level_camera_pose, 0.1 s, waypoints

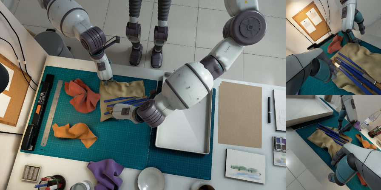R -167 1006 428, -2 95 31, 11 31 -95, 30, tips 21 32 153, 30 83 154, 6 83 154. L -83 1005 204, -5 100 1, 99 5 -13, 0, tips 21 -52 154, 30 -64 155, 6 -64 154. Base. Camera 1038, 1 96 29, 100 -1 0
R458752357498595531511531405030t500500500i500500500m500500500 L479751301495600501599505487000t500500500i500500500m500500500 B500500500

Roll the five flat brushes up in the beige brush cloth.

R460752356498595531509531405030t500501500 L479752297495600500599505487000t501486495i500510496m500504498
